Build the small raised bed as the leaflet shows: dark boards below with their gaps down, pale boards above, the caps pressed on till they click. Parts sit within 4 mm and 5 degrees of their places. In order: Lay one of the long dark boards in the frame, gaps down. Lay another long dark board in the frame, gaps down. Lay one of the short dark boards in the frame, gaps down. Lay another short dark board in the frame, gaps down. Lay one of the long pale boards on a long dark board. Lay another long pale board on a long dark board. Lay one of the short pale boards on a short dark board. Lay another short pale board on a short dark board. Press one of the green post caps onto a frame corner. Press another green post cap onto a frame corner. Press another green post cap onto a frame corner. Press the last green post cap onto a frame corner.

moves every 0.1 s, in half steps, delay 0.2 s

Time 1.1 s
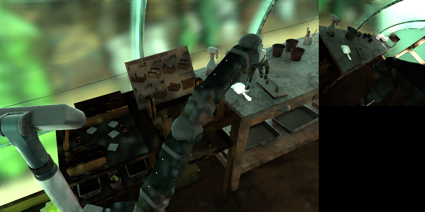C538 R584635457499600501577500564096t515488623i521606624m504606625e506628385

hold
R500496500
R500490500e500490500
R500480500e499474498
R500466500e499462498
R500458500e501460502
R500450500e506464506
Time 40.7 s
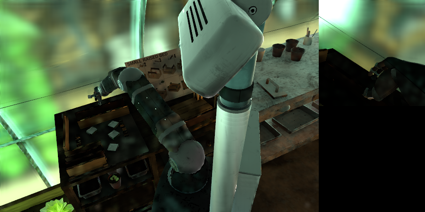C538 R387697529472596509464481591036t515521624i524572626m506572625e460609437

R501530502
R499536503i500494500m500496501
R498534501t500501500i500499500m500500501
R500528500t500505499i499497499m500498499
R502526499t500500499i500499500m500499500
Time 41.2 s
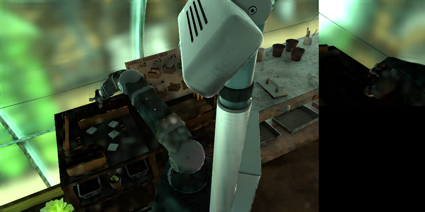C538 R387703529472596509464481591025t515527624i524566626m506568626e459613439

R500516500t500504499i499497499m500497499
R500506500t501507498i499496499m500496499
Rt501510498i499495499m500495498
Rt500496501i501503501m500500501
Rt499493502i501503501m500500501
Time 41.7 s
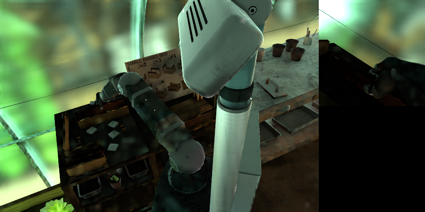C538 R387707529472596509464481591013t516535622i523561624m506564624e458615439

Rm500498501
Rm500496500
Rm500496500
Rm500496500
Rm500496500
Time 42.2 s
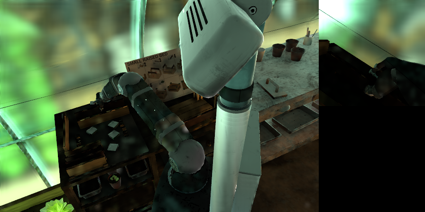C538 R387707529472596509464481591019t515528624i524564625m506561625e458615439

Rm500496500
Rm500495500
Rm500495500
Rm500495500
Rt501505499i500498500m500499499
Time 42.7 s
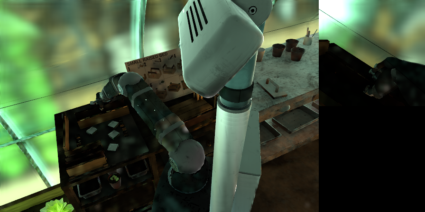C538 R387707529472596509464481591016t515528624i524564625m506554625e458615439

Rt501512497i499495499m500497498
Rt502518495i499492498m500494496
Rt501516495m499492495
Rt500514496i499495499m499489495
Ri499495498m499490495
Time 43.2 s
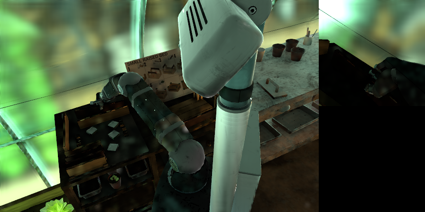C538 R387707529472596509464481591008t517534623i523559624m506554625e458615439

Ri499495498
Rt498514495
R500486500
R500466500
R502440499
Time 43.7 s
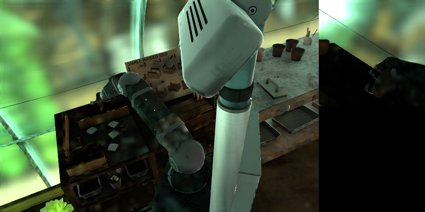C538 R387706529472596509464481591007t517533624i523558624m506553625e458615439

R502416499
R513408494497502499500
R528412488497504499500
R546420479494506499500
R559430470493506497500
